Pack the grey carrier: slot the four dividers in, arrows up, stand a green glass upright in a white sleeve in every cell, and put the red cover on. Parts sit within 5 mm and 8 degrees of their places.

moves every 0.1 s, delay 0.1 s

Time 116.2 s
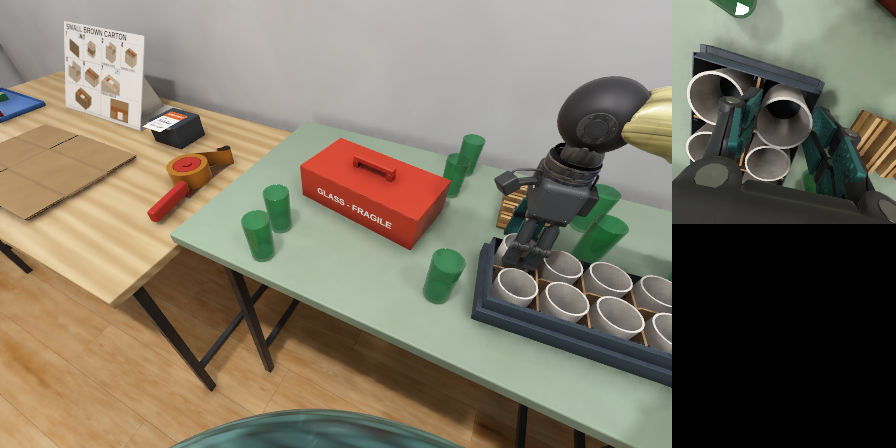C545 R581601346500600500540500592058e668526265

R499509500
R500509500
R500505500500499500504
hold
R499500500
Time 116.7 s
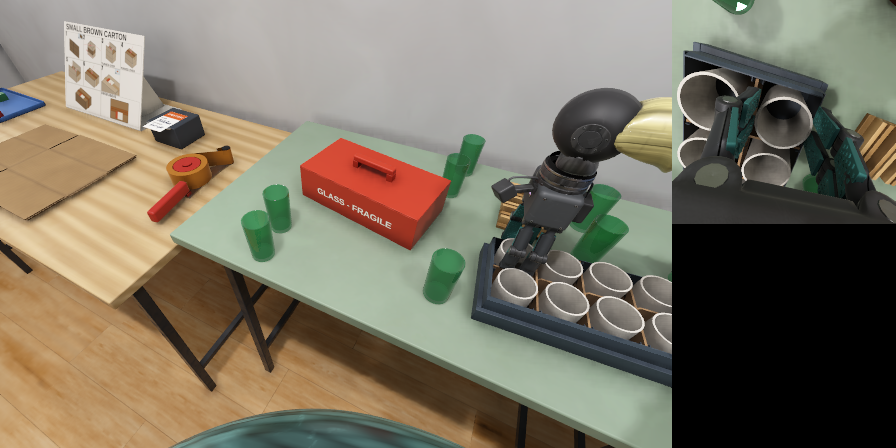C545 R581604346500600500539500592062e669527266

hold
hold
R499485500
R498471500e498491495
R491465497e495487497
R483468495e491484502
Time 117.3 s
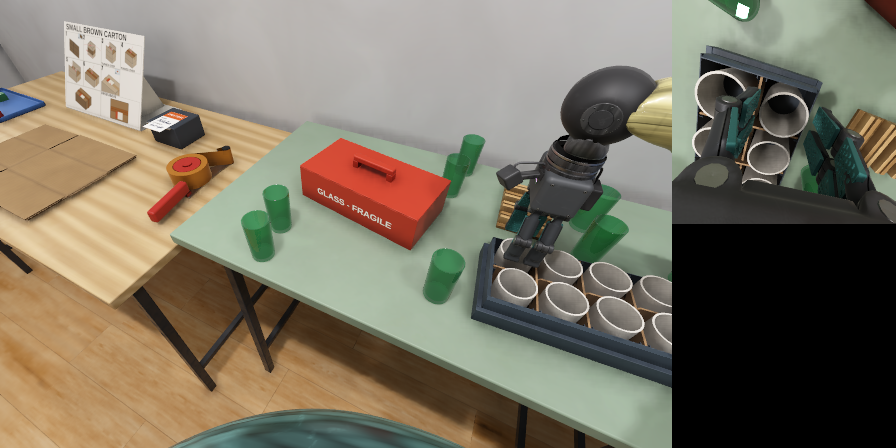C544 R580596346500600500539500592062e668525265

R471477492e487481510
R462488489500500500508e484481517
R456496487e480481522
R455500487e478482524
R458500488e478483523
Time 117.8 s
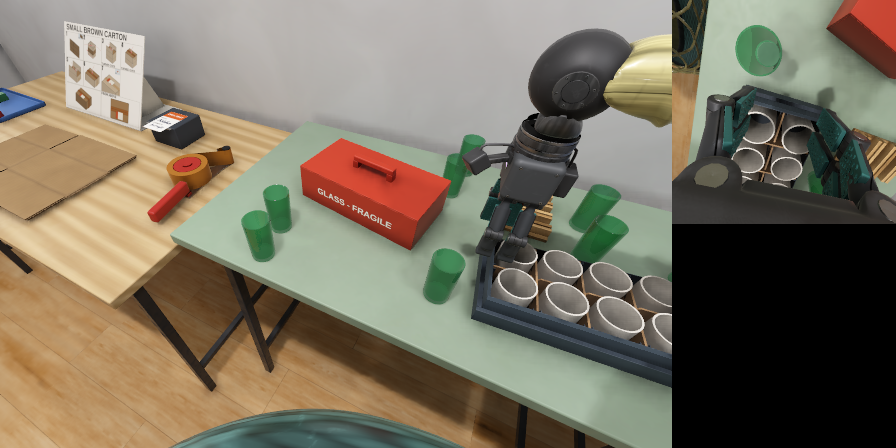C545 R559588340500600500539499592070e658513274

R464500489e481486520
R474500492e486491515
R484500495
R492501497
hold
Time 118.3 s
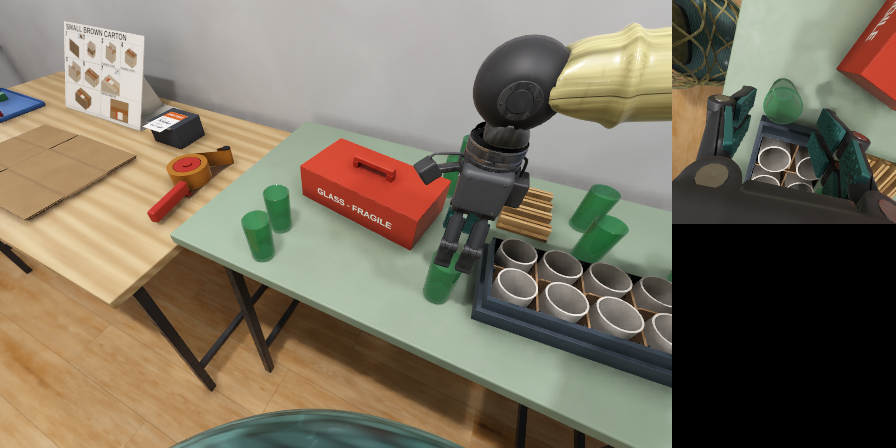C545 R546588336500600500539500592070e651508281

R500500500
hold
R500502500
R499511500
R499522501
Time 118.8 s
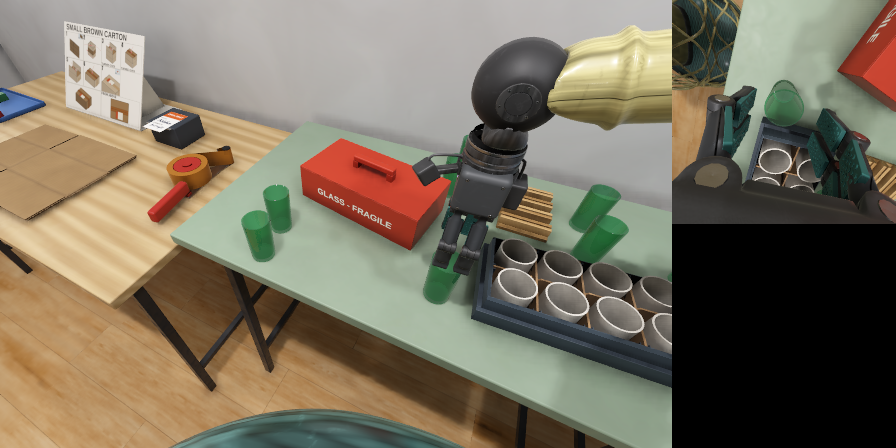C544 R546590336500600500539500592070e651508282

R500527501e500510510
R500525500500500500477e501511510
R500515500
R499504500
R499498500
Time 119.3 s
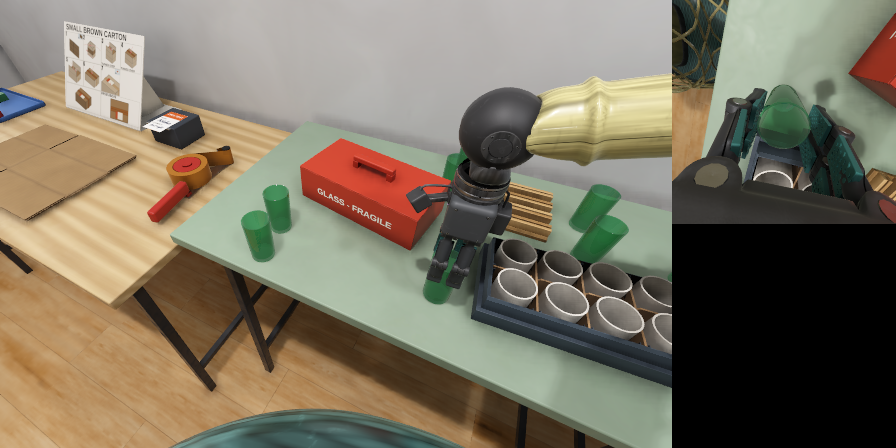C545 R546600336500600500539500592049e651512285

R500497500
R500498500
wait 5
R499499500
hold
hold
hold
